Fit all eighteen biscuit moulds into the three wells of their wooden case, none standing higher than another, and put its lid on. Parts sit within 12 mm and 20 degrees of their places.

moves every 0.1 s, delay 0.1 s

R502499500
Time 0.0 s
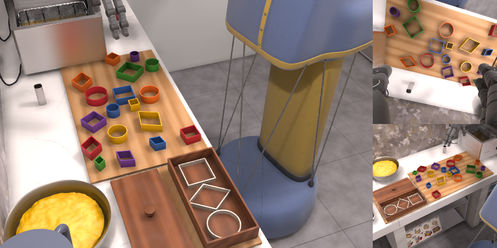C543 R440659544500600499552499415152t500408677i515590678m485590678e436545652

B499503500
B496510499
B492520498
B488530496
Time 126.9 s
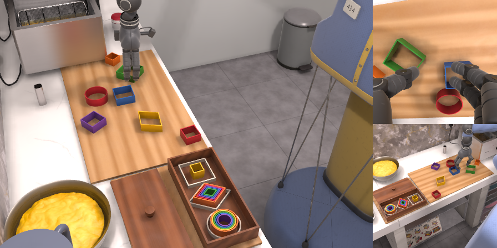C543 R448716564492600503513504401057t500460677i515539678m485539679e498602656

R480499538500518503500e511509522
R481499538500519503500e511510521
R481498537499519503500e511508519
R481499537499518503500
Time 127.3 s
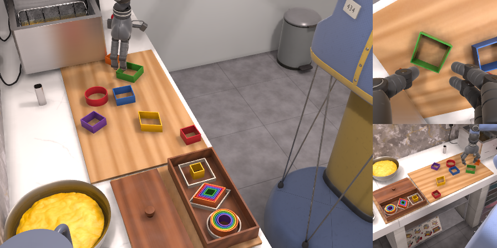C543 R440716580489599504486502401057t500460677i515539678m485539679e503605666

R480500537499518503500
R482503536499518503500
R485507531499516503500
R489510523500513502500
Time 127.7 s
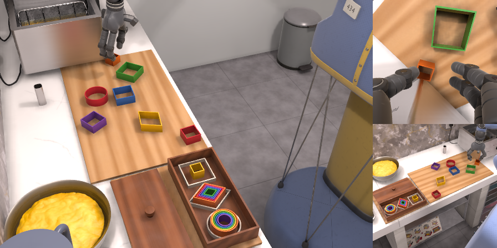C543 R430718598487599505457499410057t500460677i515539678m485539679e509610675

R494510512500509502500e500504501
R498507504500505502500
R501503501
hold
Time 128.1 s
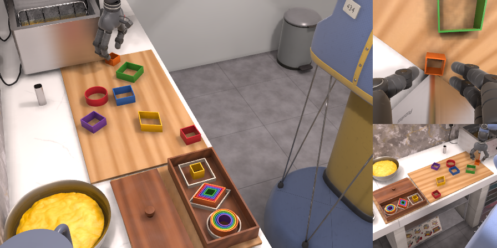C543 R427722603485599506447497415057t500460677i515539678m485539679e510611676

R501498500500500500500
R501498499
R501499499t500505500i500495500m500495500
R502505498500502500500t500506500m500494500
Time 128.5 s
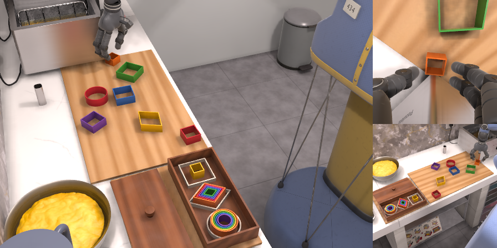C543 R427722603486599506447497415057t500460677i515539678m485539679e510611676

R503511497500504500500t500506500i500495500m500494500
R502513498t500506500i500494500m500494500
R501510499500502500500t500506500i500494500m500494500
R502504500t500506500i500495500m500494500
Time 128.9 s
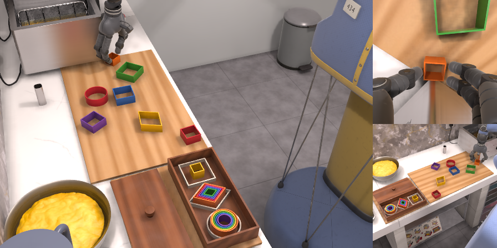C543 R428727603486599507444498417044t500467677i515533678m485532679e508612675

R502500500t500501500i500494500m500498500
Rt500503499i500498499m500497499
Rt500505498i500497499m500496498
hold
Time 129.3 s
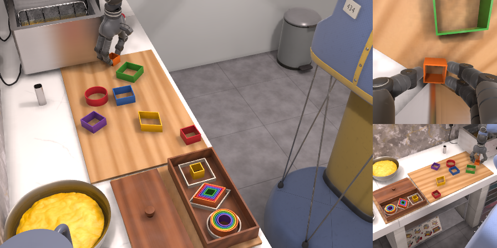C543 R428728603486599507443498418038t500469677i515530678m485529678e508613675

hold
hold
R501493499
R502486499
R503475496500496500500
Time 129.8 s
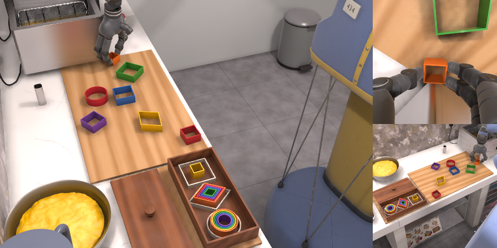C543 R428726603486599507443497418038t500470677i515530678m485530678e509612675

R505467492500492500500e502489500
R510468481500487500500
R517476471500483499500
R520486464500481499500
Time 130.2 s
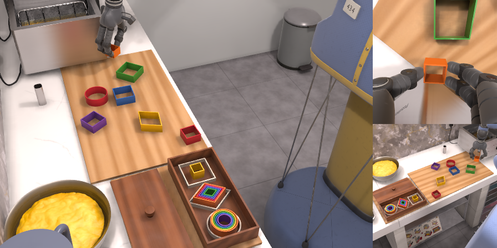C543 R432715595485599504459497409038t500470677i515530678m485530678e509608675

R521492462500481499500e493493489
R522497462499482499500
R522498461499482499500
R522499462499481499500
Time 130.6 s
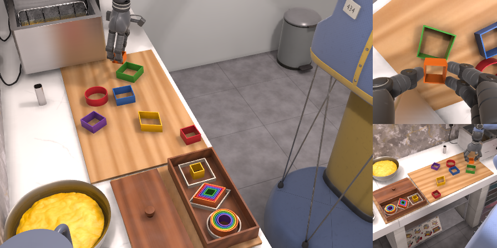C543 R439713581485599500481497402038t500470677i515530678m485530678e507605671

R522498461499481499500e491496486
R522498461498481498500e491495485
R522498461498481498500e490495482
R521499461499481499500
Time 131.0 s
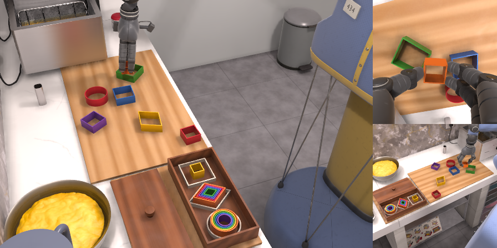C543 R449713562488599495513496401038t500470677i515530678m485530678e502603663

R522498461499482499500
R522498462498482499500
R522498462498481499500e491496482
R521499462498481499500e490495478
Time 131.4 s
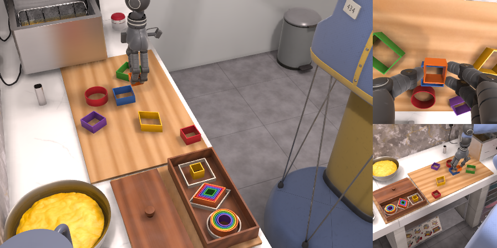C543 R456713548491599491536495407038t500470677i515530678m485530678e498602656

R521498461498481499500e489498476
R521498461498482499500e490498478
R522498461498482500500e490498476
R522498461498481500500e490498474
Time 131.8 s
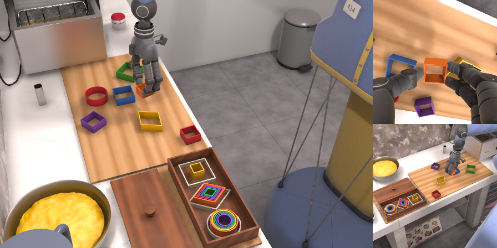C543 R465713531494599487560493420038t500470677i515530678m485530678e493599645

R522499461498481499500e490499473
R521499461498481499500e491498473
R521498461498481499500
R521498461498481499500
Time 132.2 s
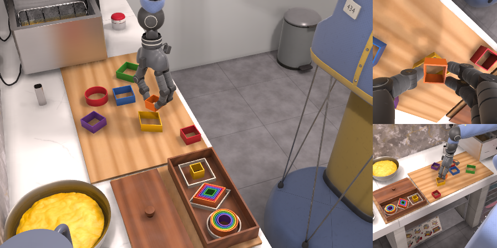C543 R475713512500599484582491443038t500470677i515530678m485530678e488597629

R521499461498482500500
R522499461497482500500e493499469
R522498462497481499500e494498468
R521498462498481499500e494500468
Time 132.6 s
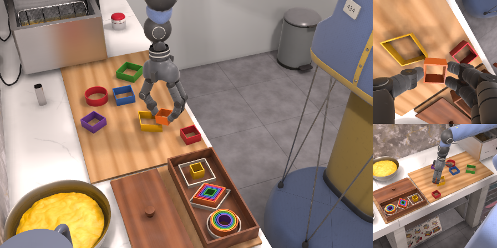C543 R483713496505598482594489468038t500470677i515530678m485530678e485595615

R521499461498482500500e495500465
R522499461497482500500e496501466
R521498461497481500500e497500465
R521499461498481500500e498499462
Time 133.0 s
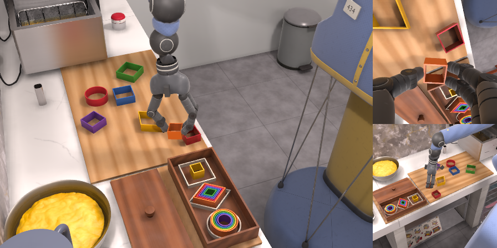C543 R491713481510598481599488492038t500470677i515530678m485530678e483595603

R521499461498482500500e499500462
R522499460497482499500e500502462
R521501463497482499500e501502463
R518504468497484500500
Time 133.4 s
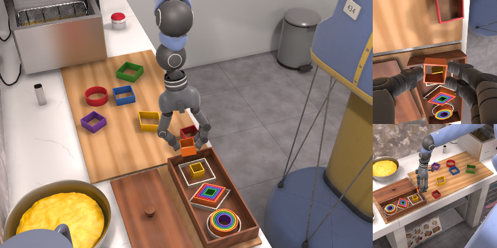C543 R501714463517597482597488523038t500470677i515530678m485530678e483593581

R514506474498487500500
R508507485499492500500
R504507495499497500500
R502504500
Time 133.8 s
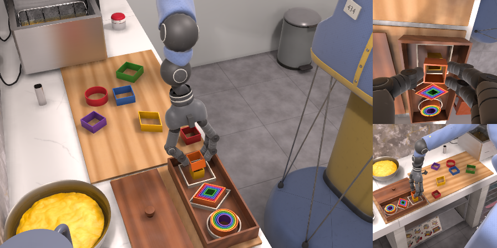C543 R504717455519597483593488535038t500470677i515530678m485530678e484595573

hold
hold
hold
R501500499500500501500
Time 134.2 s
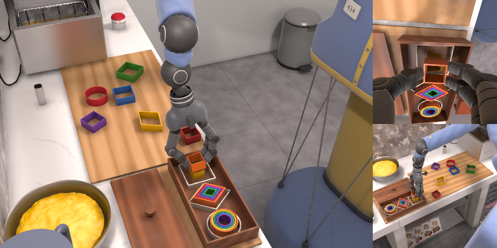C543 R504717455519597482593488535038t500470677i515530678m485530678e483596574

R502501499500499502500
R503502499500499502500
R503503499
R504503498501500503500
